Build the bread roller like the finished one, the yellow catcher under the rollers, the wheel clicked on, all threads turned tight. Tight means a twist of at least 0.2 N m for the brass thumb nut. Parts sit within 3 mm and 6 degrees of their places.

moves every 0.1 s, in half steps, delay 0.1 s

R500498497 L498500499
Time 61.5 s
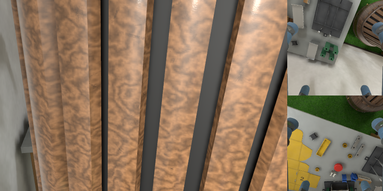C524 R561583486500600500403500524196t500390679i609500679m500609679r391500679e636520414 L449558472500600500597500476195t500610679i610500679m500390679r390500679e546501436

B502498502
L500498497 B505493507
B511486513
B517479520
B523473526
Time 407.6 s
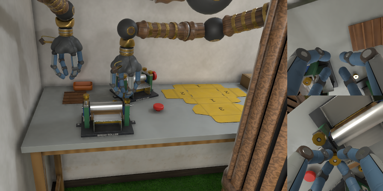C524 R487614501501600500476500597019t500481678i519500678m501519677r481502678e585546536 L420602518500600501433499575034t500526678i527500679m500473678r474500679e432494420

R504494498502600501500
R503494500502598501500t500514493i478503488m493480488r523494486
R501496498502598501500t500513493i480505489m491482489r521492487e498522480
R501496498502600501500t500515491i477507486m490479487r523491485
R503496500502578501500t500519489i473508483m489475484r527490482e498528475
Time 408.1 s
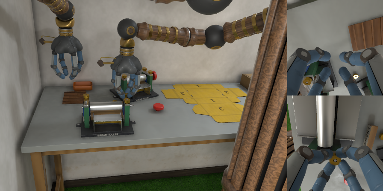C524 R487614501500600500564500577020t500480678i520496678m505519677r482505678e587554532 L420601518500600501433499575034t500526678i527500679m500473678r474500679e432494420

R503496500500538500500i474510484m487475484r527487482
R504494498500512500500i476513485r527484481
Ri477515486m485477485r528482482
hold
Rt500510495i488505494m496488493r516492491
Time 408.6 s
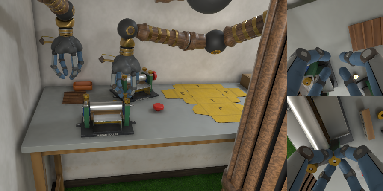C524 R487614502500600500582500557018t500480678i517493677m506518677r482508678e587556530 L420602518500600501433499575034t500526678i527500679m500473678r474500679e432494420

Rt500501500i500500499m501500500r501500500
R505494497501498498500t500499500i501500500m500501500r499500500
R504496498501492498500t500499500i501501500m498501500r498499500
R503498500500470500500t500499499i501501499m498502499r498499499
R504498498500436500500t500498499i502501499m498502500r497499500
R504496498500412500500t500496499i503501499m499504500r496500500e492470516
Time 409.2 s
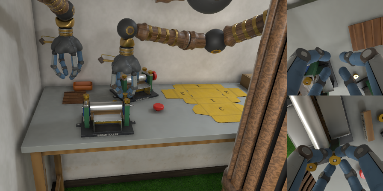C524 R487614501500600500571499571024t500477679i521493678m506521677r479508678e586555531 L420602518500600501433499575034t500526678i527500679m500473678r474500679e432494420

R504498498500406500500m500502500r497500500
R501498498500406500500t500499500
R501498498500406500500i501501500r498499500e493470512
R503496500498406499500m499501500r498498500
R503498500498406499500i502504501m497502501r498496500
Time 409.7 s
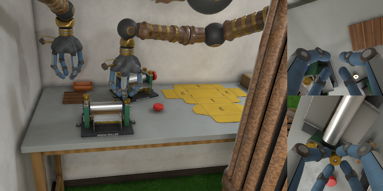C524 R487614501500600501489499599029t500474678i523494677m506523677r476507678e585547535 L420602518500600501433499575034t500526678i527500679m500473678r474500679e432494420

R503498500500426500500t500499501i503505502m496503502r498495501e496480507
R503498500500466500500m496503502r499495501
Ri502503501
hold
R504498498500500500500m499501500r500499500
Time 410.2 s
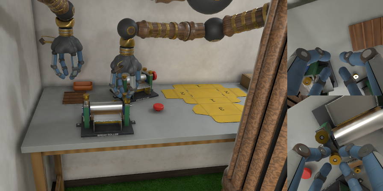C524 R487614501500600501449499586034t500473679i527500679m501526679r474501679e585544537 L420602518500600501433499575034t500526678i527500679m500473678r474500679e432494420

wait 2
Rt500506500i495500500m500495500r505500500
hold
Rt500506500i495500500m500495500r505500500
Rt500506500i495500500m500495500r505500500
Rt500501499i499500500m500495500r505500500
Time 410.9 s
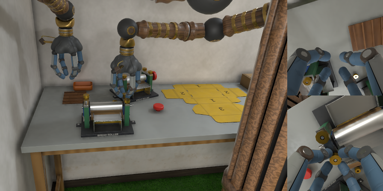C524 R487614501500600501449500586023t500480680i522500680m500522680r479500679e585544537 L420602518500600501433499575034t500526678i527500679m500473678r474500679e432494420

Rm500500499r506500500
Rt500511494i486500493m500488493r512500493
Rt500520490i475500486m500477486r522500486
Ri474500485m500477486r522500485
Rt500519490i474499485m500475486r524500485
R503496500499506502500t500521488i472499482m501472483r527500482
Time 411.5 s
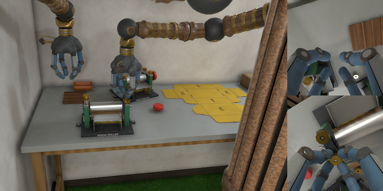C524 R487614501501600501449500586019t500481679i520501679m500520678r482500679e585544537 L420602518500600501433499575034t500526678i527500679m500473678r474500679e432494420

R503496500499516502500t500523486i469499479m501470480r530500479
R501496498500524500500t500524485i467499478m500468479r531499478
R501496498502530501500r530499479
R501496498502532501500t500521487i470501481m498471482r527498482e494500495
R501496498500532500500t500523486i467502478m497469480r530497480
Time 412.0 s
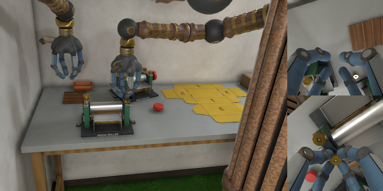C524 R487614501500600500467500594018t500482679i520498679m503519678r482503678e586546536 L420602518500600501433499575034t500526678i527500679m500473678r474500679e432494420

R501496498500532500500i467504478r529495480
R501496498502534501500i467505478m494469480r529494480
R500496500502542501500i467507478m492469480r529492480
R500496500500552500500
R500496500500550500500i467510478m489469480r528489481e495506491
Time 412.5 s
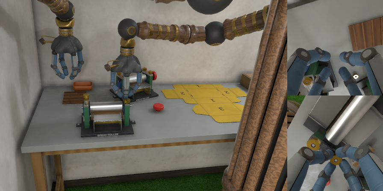C524 R487614501500600500500500600018t500482679i520494679m507519678r484506677e586550534 L420601518500600501433499575034t500526678i527500679m500473678r474500679e432494420

R503498500502486501500t501524485i467513477m486469479r527486481
Rt501524486i469515479m484469480r527483481
Rt501524485m485469479r528482480
hold
Rt501524485i469515478m486469479r529482479
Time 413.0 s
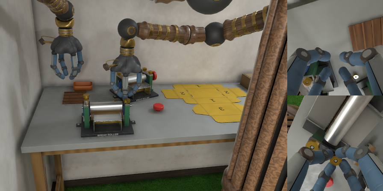C524 R487614501500600500498500600019t500481679i519495678m506519678r483506678e586549535 L420602518500600501433499575034t500526678i527500679m500473678r474500679e432494420

R504498498500506500500t501524485m485469479
R504498498500516500500t501524485i469516478r530481479
R504498498500526500500t502524485i469517478m484469478r530480478
R506498499501530498500t502524485i470518478r530479478
R506498499501532498500t502524485i470519479m482469479r530478478
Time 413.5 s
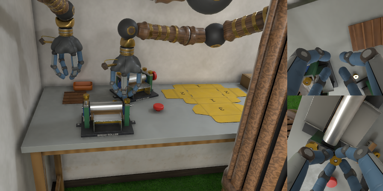C524 R487614501500600500512500599018t500481679i519494678m507519678r483507678e586550534 L420602518500600501433499575034t500526678i527500679m500473678r474500679e432494420

R506498499500532500500t502524485i470521479m480469479
R506498499502528501500t502524485
R507498498502518501500t502524485m478470479
Rt502524485
Rt502524485i472523480m477470478r531476477
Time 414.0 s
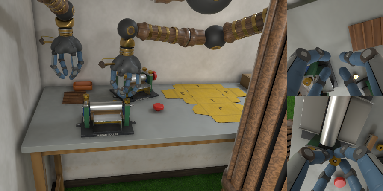C524 R487614501500600500528500596017t500482679i517493678m507518678r482509678e587552533 L420602518500600501433499575034t500526678i527500679m500473678r474500679e432494420

Rt503524485i473523480
R504498498500500500500t503524485
Rt503524485
Rt503524485
Rt503524485
R503498500500500500500t503524485
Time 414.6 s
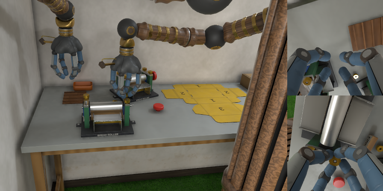C524 R486614501500600500525500597017t500482679i517493677m507518678r481508678e586552533 L420602518500600501433499575034t500526678i527500679m500473678r474500679e432494420

Rt503524485
R504498498t503524485
Rt503524485
R503498500500500500500t503524485
Rt503524485
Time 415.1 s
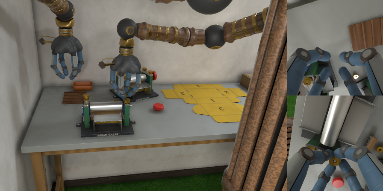C524 R486614501500600499522500598017t500482679i516494677m506518678r481508678e586551533 L420602518500600501433499575034t500526678i527500679m500473678r474500679e432494420

Rt503524485i474522481m479470479
Rt503524485
R504498498t503523486i474519482m482470479r533479477 Lt500502500i501500500m500499500r498500500
R507498498502510501500t501511494i487509492m492484491r517489491 L507504504500492503500t500507500i506500500m500493500r492500500
R510498498502516501500t500499500i500501500m499500500r501500500 L517514511501482506500t500512500i512500500m500488500r487500500
R510498498502516501500i501501500m499501500r499500500 L528530523500466510500t500513500i513500500m500486500r486500500
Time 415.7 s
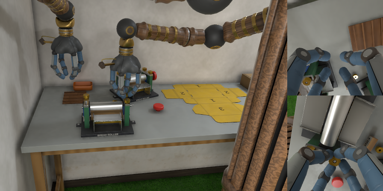C524 R487614501500600500526500597019t500481679i517492677m508519678r481509678e586552533 L421603519498600501429498570046t500533678i533500678m500467678r468500679e432495421

Rt500499500i501502500m498502500r497499500 L539546535500448516500t500509501m500490501
R507492498t500498499i501502499m497502499r497498500e494500495 L545556540503440518500e504566552
R506482499t500497499i502503499m497502499r496499500e493490499 L547558544505438519500e507604542
R504476498t500494499i505505499m495506500r495496500 L545560543508436519500e512594551
Ri506506500m495506501r496494501 L545558540509436520500e517574561
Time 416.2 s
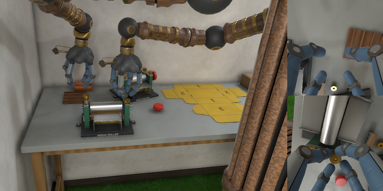C524 R487612501500600500530500595026t500477679i521493677m506522677r477508678e586551533 L431617529485599498405486528065t500542679i542500679m500458679r458500679e433512434

Rt500497500i505505501m496503501r497494500 L543552538510442519500e520562563
Rm498501501r498496501 L533540530509456515500e518542551
Ri500502501 L520524517507474511500
L509508505503488505500
Rm499500500r500499500 L506500499
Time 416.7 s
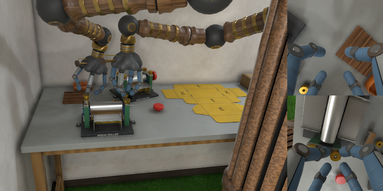C524 R487611501500600500530500595035t500473679i527499679m501527679r473501679e586551533 L438628537472596496405472487065t500542679i542500679m500458679r458500679e437521445

hold
hold
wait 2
L503496500
hold
R504496498 L503498500
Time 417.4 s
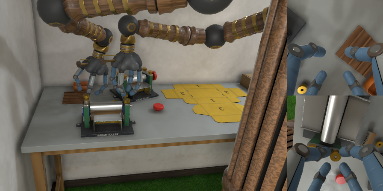C524 R487611501500600500530500595035t500473679i526500679m500527679r473500679e586551533 L438628537472596496405472486065t500542679i542500679m500458679r458500679e437521445

L503498500
R503498500
Lm500494500
Lm500491502
Lm500490502
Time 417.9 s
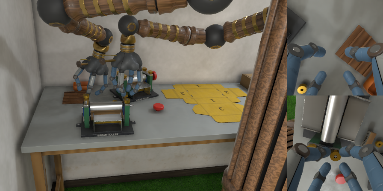C524 R487611501500600500530500595035t500473679i526500679m500527679r473500679e586551533 L438628537472596496405472486070t500542679i542500679m500453680r458500679e437521445

Lm500490502
Lm500489501
Lm500489501
Lm500489501
Lm500489500
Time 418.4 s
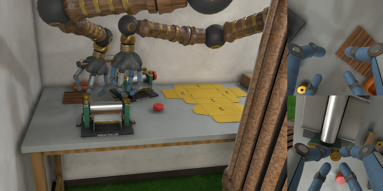C524 R487611501500600500530500595035t500473679i526500679m500527679r473500679e586551533 L438628537472596496405472486086t500542679i542500679m500437682r458500679e437521445

Lm500489500
Lm500489500
Lm500489499
Lm500489499
Lm500489499
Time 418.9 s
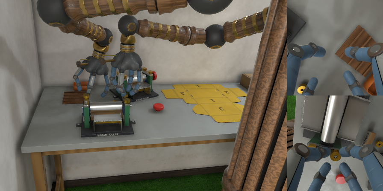C524 R487611501500600500530500595035t500473679i526500679m500527679r473500679e586551533 L438628537472596496405472486102t500542679i542500679m500421681r458500679e437521445

Lm500495498
Lm500489498
Lm500489498
Lm500489498
Lm500489497
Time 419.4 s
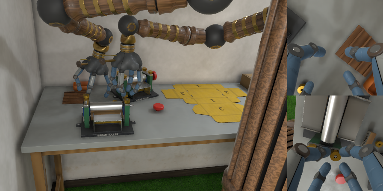C524 R487611501500600500530500595035t500473679i526500679m500527679r473500679e586551533 L438628537472596496405472486117t500542679i542500679m500405679r458500679e437521445

Lm500489497
Lm500489497
Lm500489496
Lm500489496
Lm500490496
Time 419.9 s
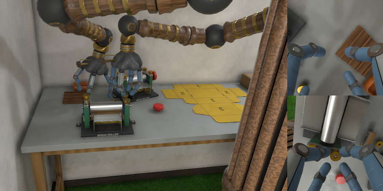C524 R487611501500600500530500595035t500473679i526500679m500527679r473500679e586551533 L438628537472596496405472486136t500542679i542500679m500387673r458500679e437521445

Lm500490495
Lm500490495
Lm500490495
Lm500501502
Lm500494497
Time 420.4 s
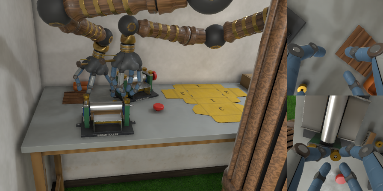C524 R487611501500600500530500595035t500473679i526500679m500527679r473500679e586551533 L438628537472596496405472486147t500542679i542500679m500376668r458500679e437521445

Lm500494497
Lm500492495
Lm500495497
Lm500496498
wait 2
Lm500497498
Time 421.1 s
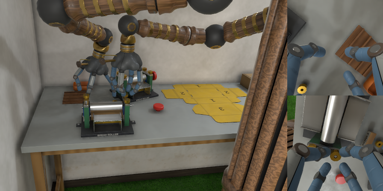C524 R487611501500600500530500595035t500473679i526500679m500527679r473500679e586551533 L438628537472596496405472486155t500542679i542500679m500368664r458500679e437521445

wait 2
L503504500m500497498
L503512500
L503516500
L501516498m500497498
L501514498500498500500
L501514498
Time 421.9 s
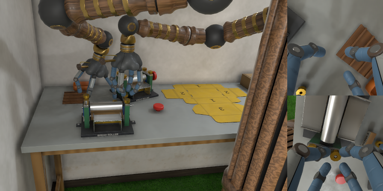C524 R487611501500600500530500595035t500473679i526500679m500527679r473500679e586551533 L438633537473596496405472486156t500542679i542500679m500367664r458500679e438524446

L503514500m500497498
L503512500
L504510498
L503508497m500497498
hold
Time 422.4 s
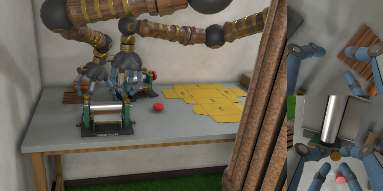C524 R487611501500600500530500595035t500473679i526500679m500527679r473500679e586551533 L438636537473596496405473486157t500542679i542500679m500365663r458500679e438527446

hold
Lm502497498
hold
hold
hold
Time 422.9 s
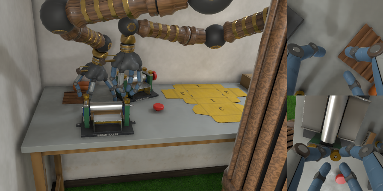C524 R487611501500600500530500595035t500473679i526500679m500527679r473500679e586551533 L438637537474597496405474485158t500542679i542500679m500364663r458500679e438527445

L503502500
L501502498
L491502498
L481502498m499497499
L473500498m499497499
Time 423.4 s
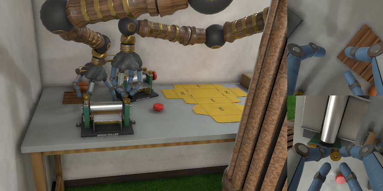C524 R487611501500600500530500595035t500473679i526500679m500527679r473500679e586551533 L436637537475597496404474485162t500542679i542500679m501361661r458500679e438527445

L468500497m497498499
L468500497m497502501e501496506
L470498499e501494506
L474496500
L478496498
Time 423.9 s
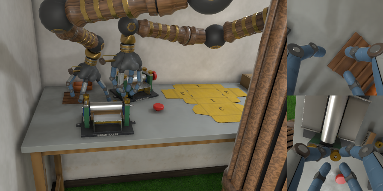C524 R487611501500600500530500595035t500473679i526500679m500527679r473500679e586551533 L428637537473596496405473486162t500542679i542500679m498361661r458500679e438526445

L488496498
hold
L503492500
L504484498
L503464497
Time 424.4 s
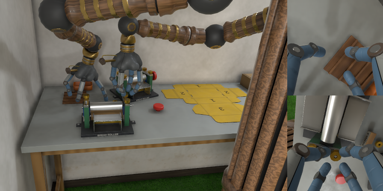C524 R487611501500600500530500595035t500473679i526500679m500527679r473500679e586551533 L426636537473596496405472486162t500542679i542500679m498361661r458500679e438525444

L501450498
L503464500
L501486498
hold
hold
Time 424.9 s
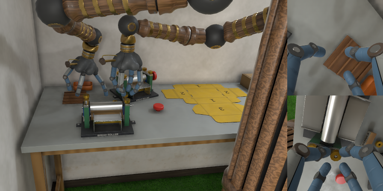C524 R487611501500600500530500595035t500473679i526500679m500527679r473500679e586551533 L426629537473596496405472486162t500542679i542500679m498361661r458500679e437522443

Lm501506505
L504498498m502508506
Lm502510506
Lm501510506
Lm500510505
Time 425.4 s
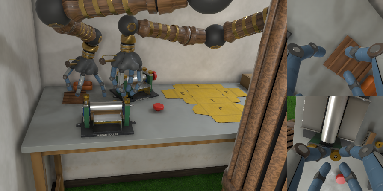C524 R487611501500600500530500595035t500473679i526500679m500527679r473500679e586551533 L426629537473596496405472486152t500542679i542500679m500371668r458500679e437522443

Lm500510505
Lm500510505
Lm500510504
Lm500511504
Lm500511504
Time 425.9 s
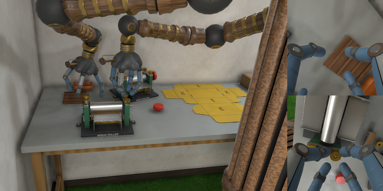C524 R487611501500600500530500595035t500473679i526500679m500527679r473500679e586551533 L426629537473596496405472486136t500542679i542500679m500387675r458500679e437522443

Lm500511503
Lm500511503
hold
Lm500511502
Lm500511502
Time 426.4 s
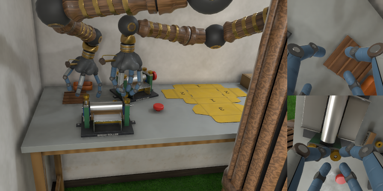C524 R487611501500600500530500595035t500473679i526500679m500527679r473500679e586551533 L426629537473596496405472486121t500542679i542500679m500402679r458500679e437522443

Lm500511502
Lm500511501
Lm500511501
Lm500511501
Lm500511500
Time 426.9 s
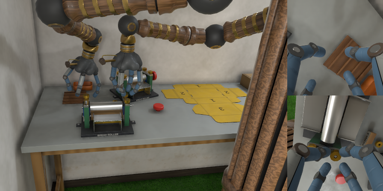C524 R487611501500600500530500595035t500473679i526500679m500527679r473500679e586551533 L426629537473596496405472486103t500542679i542500679m500419681r458500679e437522443

Lm500511500
Lm500511500
Lm500511499
Lm500511499
Lm500511499
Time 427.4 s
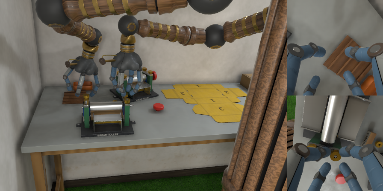C524 R487611501500600500530500595035t500473679i526500679m500527679r473500679e586551533 L426629537473596496405472486087t500542679i542500679m500436681r458500679e437522443

Lm500491500
Lm500489500
Lm500489500
Lm500489500
Lm500489499
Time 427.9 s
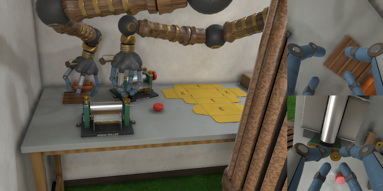C524 R487611501500600500530500595035t500473679i526500679m500527679r473500679e586551533 L426629537473596496405472486096t500542679i542500679m500427681r458500679e437522443

Lm500489499
Lm500489499
Lm500489499
Lm500490499
Lm500492499
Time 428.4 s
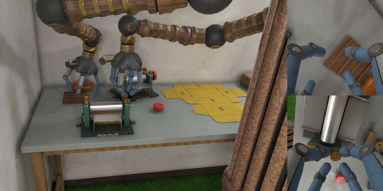C524 R487611501500600500530500595035t500473679i526500679m500527679r473500679e586551533 L426629537473596496405472486113t500542679i542500679m500410679r458500679e437522443

Lm500494499
Lm500495500
hold
R506496499t500497500i504500500m500503500r497500500 L506496499
R512480505500498500500t500492500i509500500m500509500r491500500 L523498503500504500500
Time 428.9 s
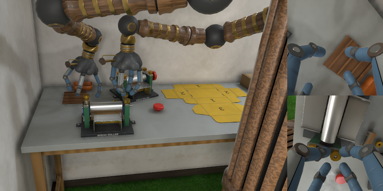C524 R488610501500600500530500595036t500472679i527500679m500527679r473500679e586551534 L426629537473596496405472486120t500542679i542500679m500403679r458500679e437522443

R524466515501492498500t500486500i514500500m500514500r486500500 L543498507500510500500e503498515
R552474535503482497500t500487500i514500500m500514500r486500500 L568498512500514500500e505498522
R579494552504474495500 L584498517500516500500e508504528
R594526562505470494500 L593500519500518500500e510506532
R597554565505468494500e579520542 L588500518500518500500
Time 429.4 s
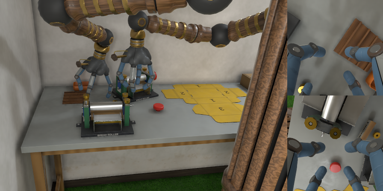C524 R506610514502600504509495600067t500457679i543500679m500543679r456500679e599552543 L447630542472596500404472500120t500542679i542500679m500403679r458500679e438521448

R596566563505468491500e583522537 L569498513500514500500
R593568561505468491500e581520531 L548498508500508500500
R582574552504472493500e573520521 L526500503500504500500
R567574542502478494500e559520513
R547562528504486495500e537518505
